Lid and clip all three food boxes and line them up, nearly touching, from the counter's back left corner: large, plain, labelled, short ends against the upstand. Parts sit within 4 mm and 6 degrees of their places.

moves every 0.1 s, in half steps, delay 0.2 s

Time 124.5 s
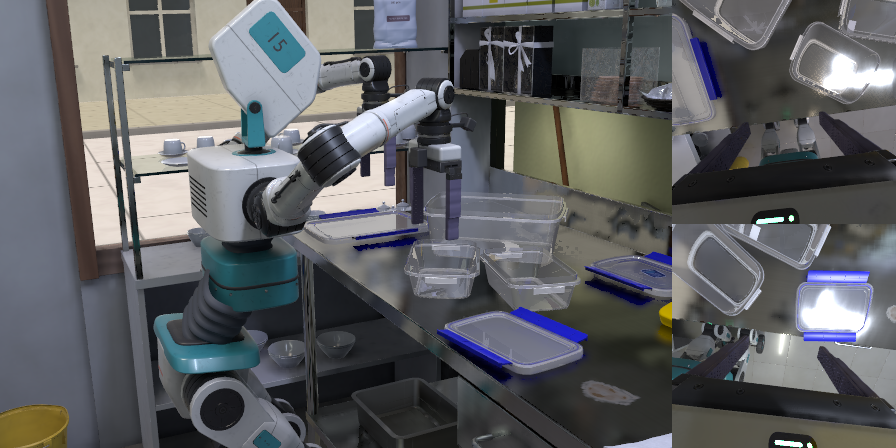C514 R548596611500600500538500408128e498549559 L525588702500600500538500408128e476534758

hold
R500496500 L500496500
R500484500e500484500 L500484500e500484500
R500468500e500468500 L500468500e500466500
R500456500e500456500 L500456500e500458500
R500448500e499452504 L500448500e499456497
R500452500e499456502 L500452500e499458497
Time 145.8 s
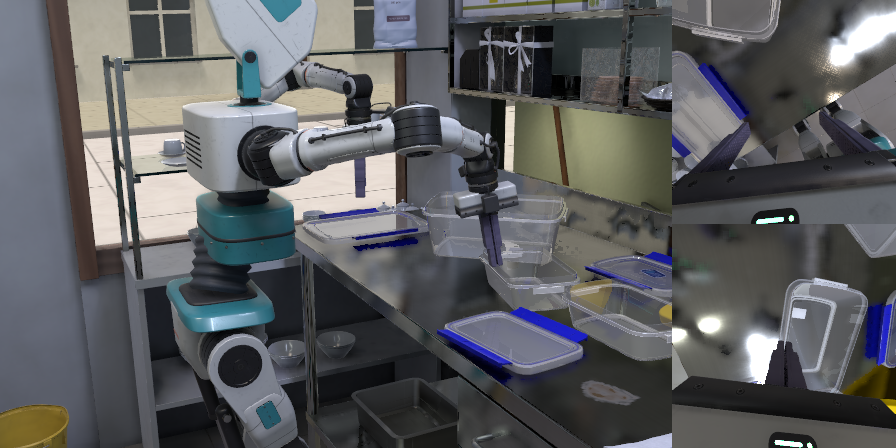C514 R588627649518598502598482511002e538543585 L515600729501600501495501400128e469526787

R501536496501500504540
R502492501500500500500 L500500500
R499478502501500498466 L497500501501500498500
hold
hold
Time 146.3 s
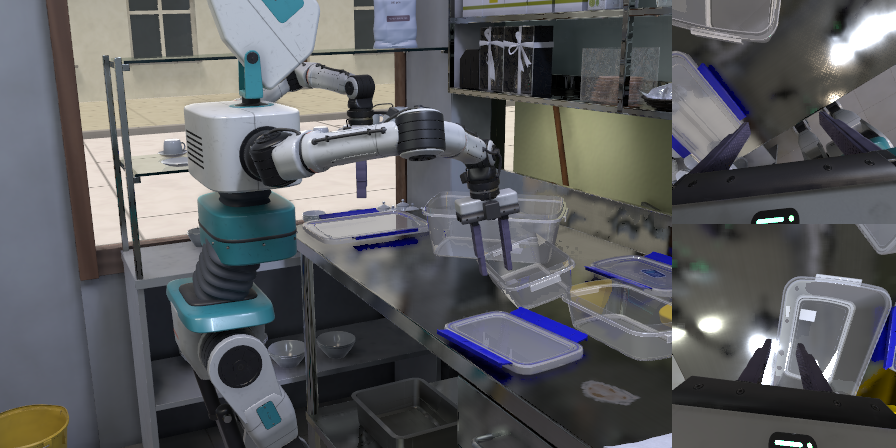C514 R588630649516599502598483512046e539544586 L516601729500600500495500400128e469527787

hold
hold
R500498500500500500534
R500498500
hold
hold
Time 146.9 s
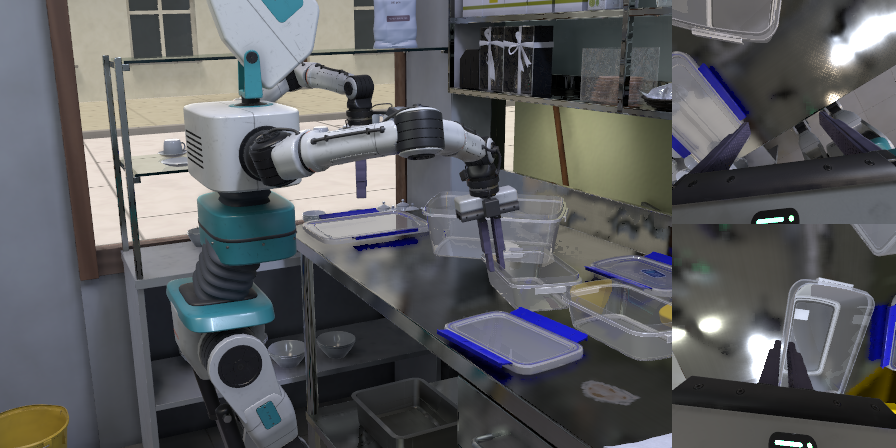C514 R588630649517599502598483511012e539544585 L516601729501600501495501400128e469527787

hold
hold
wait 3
R500506500500500500492
R502514501500500500484
R504516501
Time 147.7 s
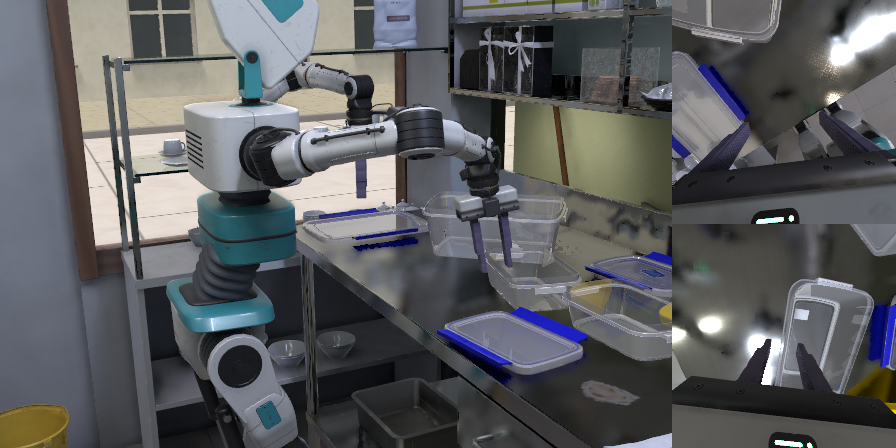C514 R588629649517599502598483511046e539544585 L516601729501600501495501400128e469527787

R504516501
hold
hold
R500500500500500500470
hold
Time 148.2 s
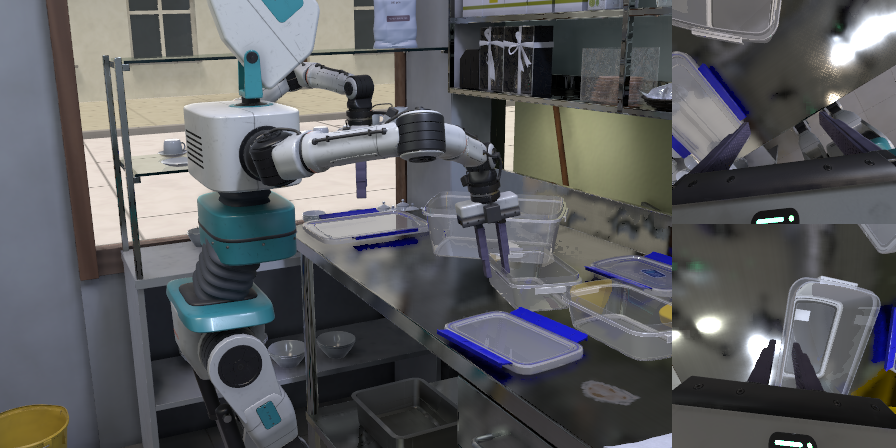C514 R588633649517599502598483511030e539545586 L516601729501600501495501400128e469527787

hold
hold
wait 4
R500498500
R500490500
R500478500
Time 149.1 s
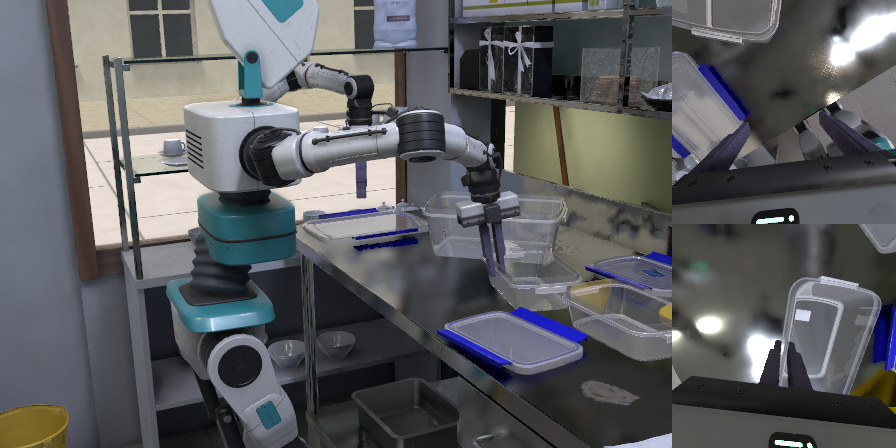C514 R588633649516599502598484511012e539545586 L516601729501600501495501400128e469527787

R500472500
R500474500
R500484500
hold
hold
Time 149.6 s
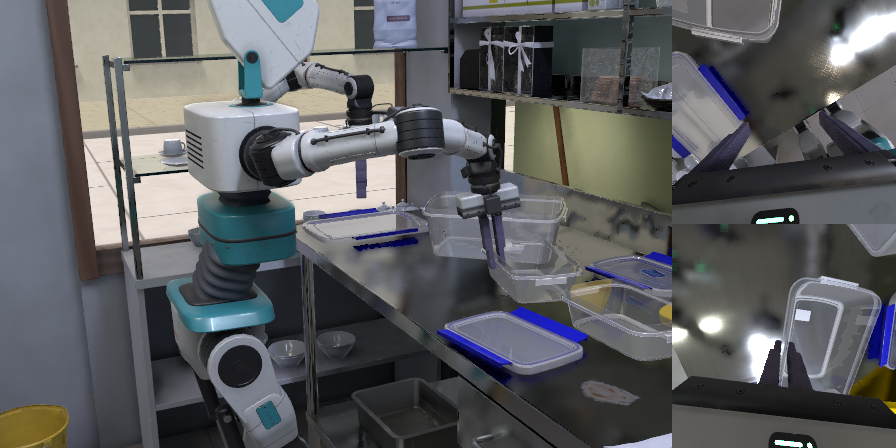C514 R588628649516599502598484511012e539544585 L516601729501600501495501400128e469527787

hold
R501454503501504498500e496480501
R504414506501508498500e491464501
R508410509500516500500e496462513
R509436511500526500500
R514460515500532500500
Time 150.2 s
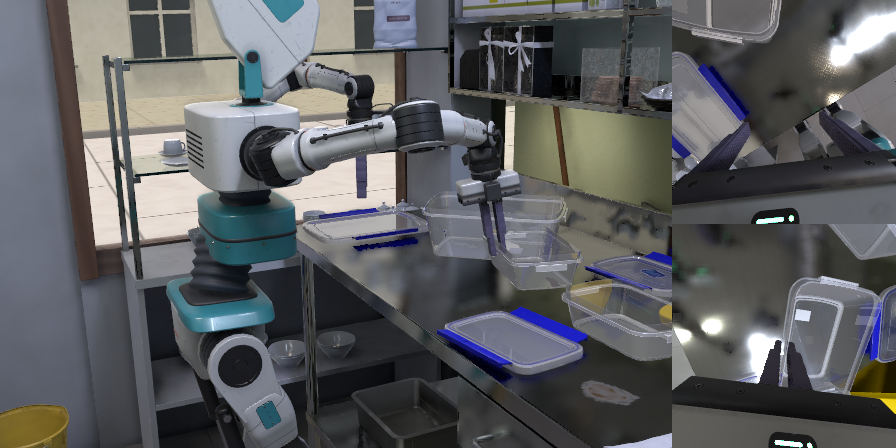C514 R589618649517599502598483508012e538540585 L516601729501600501495501400128e469526787

R515478518500534500500
R517488518501536498500
R520494517499536497500
R522498518501536498500
R523500518501536498500
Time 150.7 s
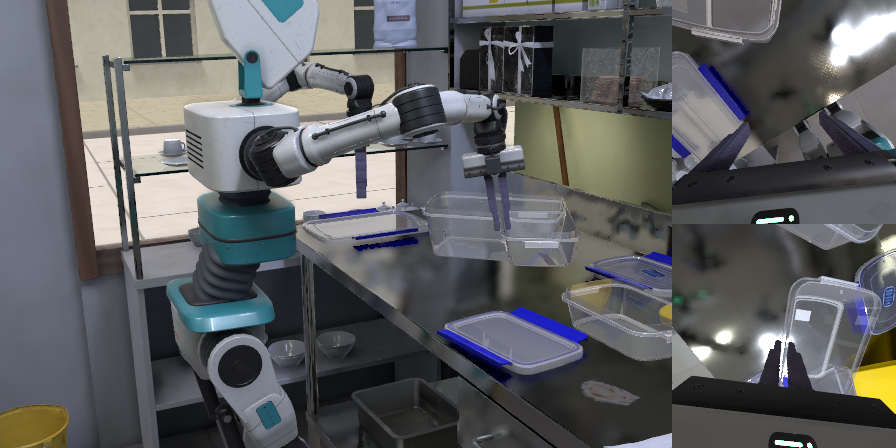C514 R592608653516599497596484479012e540535593 L516601729501600501495501400128e469527787

R524500516501536498500e511494544
R525500514501536498500e512496546
R527504513501536498500e511502544
R527512513501534498500
R528526511499534497500
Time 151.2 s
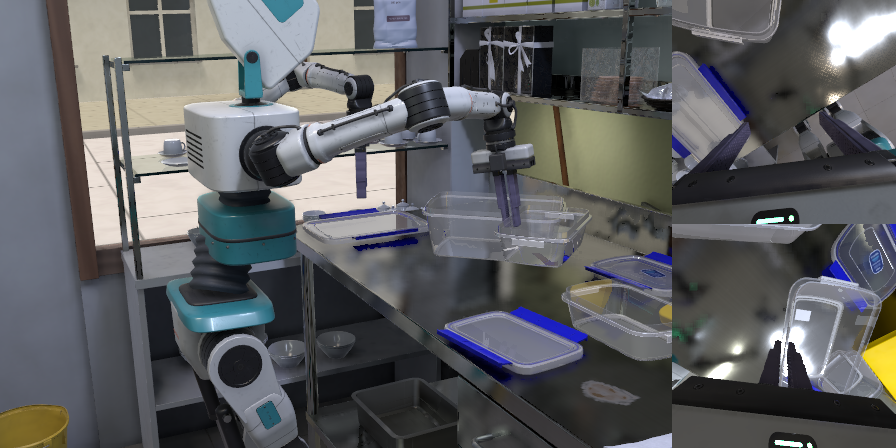C514 R599607658514599491583483447012e543534605 L516601729501600501495501400128e469526787

R526544511498532499500
R523568507500524500500
R517586506501516498500
R509586503501510498500e511540518
R506572502500506500528e506530519
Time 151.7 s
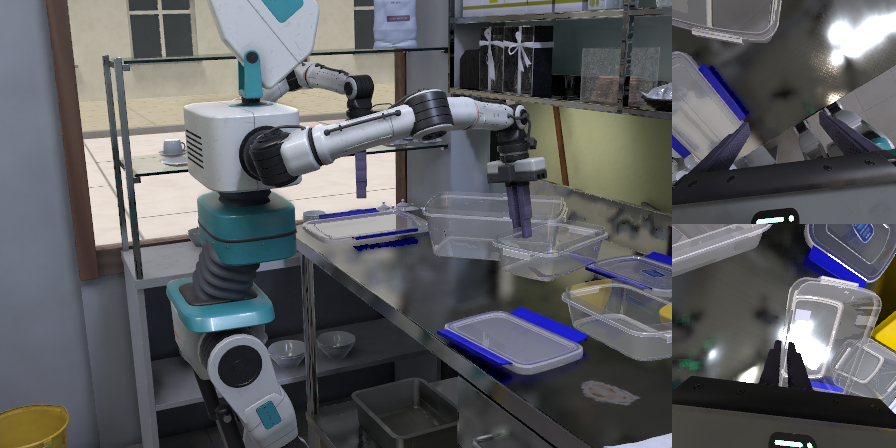C514 R606618661510599487564483425012e547540616 L516601729501600501495501400128e469527787

R504542501
hold
hold
hold
hold
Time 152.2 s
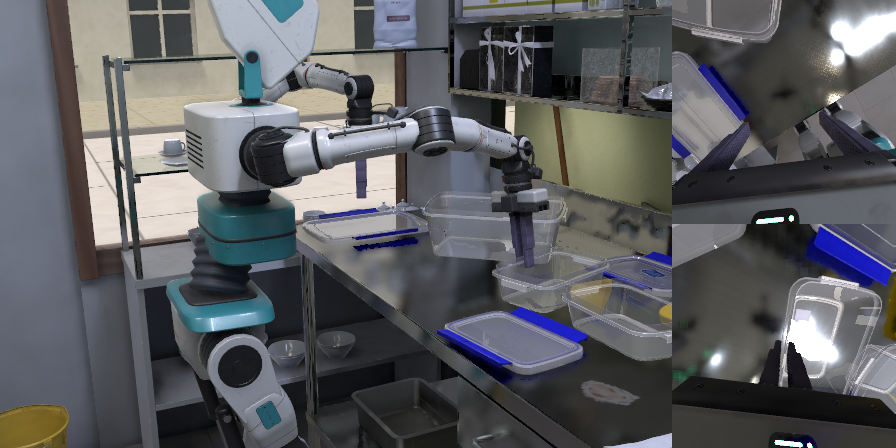C514 R607633661509599487560484422012e548548620 L516601729501600501495501400128e469527787

hold
hold
R500462500
R499426504501504498505
R492432525505514497500
R486462548511526499510
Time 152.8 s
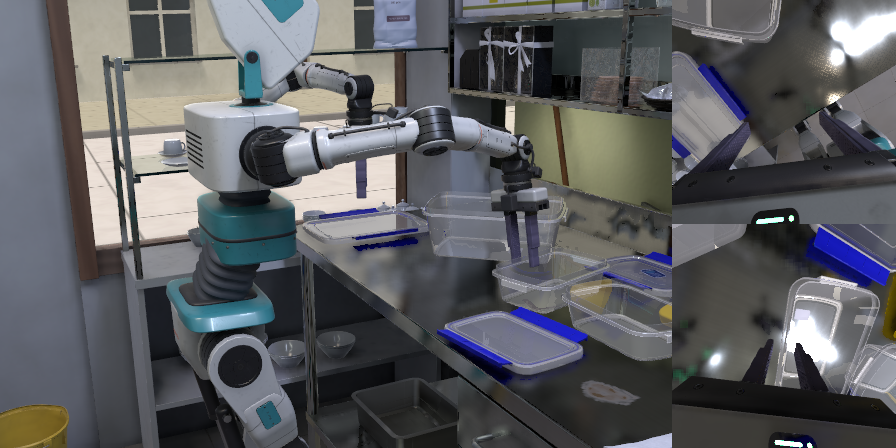C514 R607630661510599487560483422040e548546619 L516601729501600500495501400128e469527787

R484476560513532500500
R484476560513532498500e498486527 L500500500
R484474560514532496500e496482524
R487474559512534496500e494484523
R486476561512534496500
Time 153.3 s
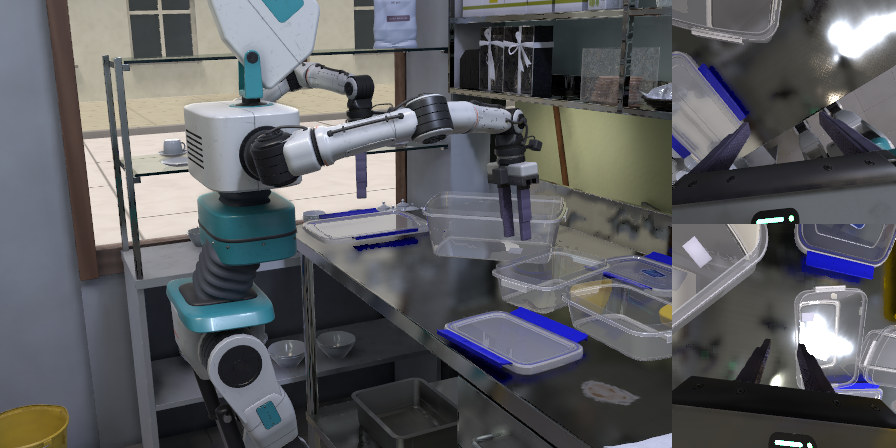C514 R604618673509599493540490409050e547541623 L516601729501600501495501400128e469527787

R486476561513532494500
R487476559513532494500
R487474559511532493500
R487476559511532491500
R487476559511532491500e488480530
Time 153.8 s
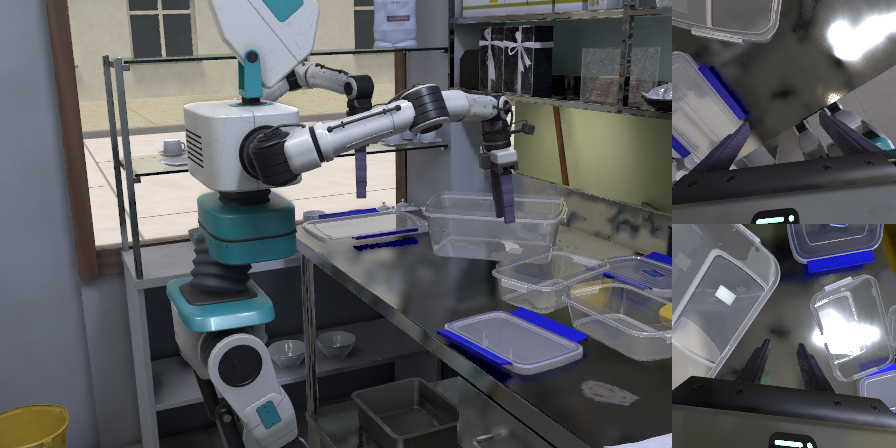C514 R601611689514599501510500400050e545537629 L516601729501600501495501400128e469526787

R488478557509532490500e486480537
R489480558508532490500e484486541
R489482558508532490500e484488543
R489484553508532490500e481488540
R494490532506520494500
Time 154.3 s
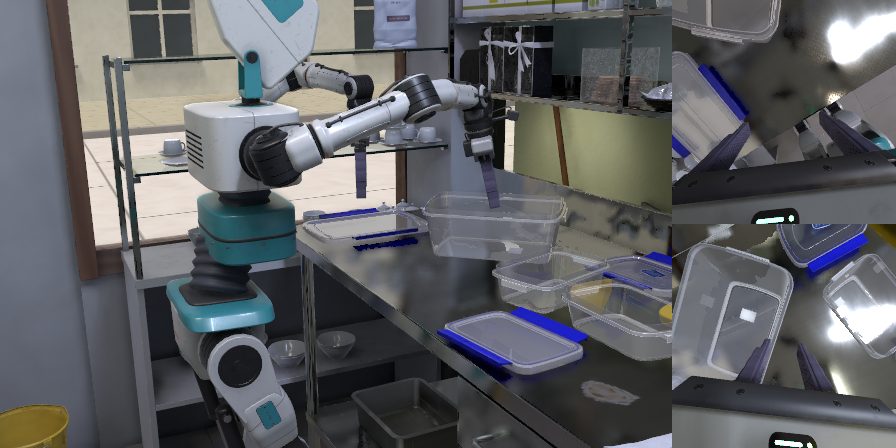C514 R597605705523597504479509403050e542533639 L516601729501600501495501400128e469527787

R499496510503506497500
hold
hold
R490528499500500500493
R482552498498500499487
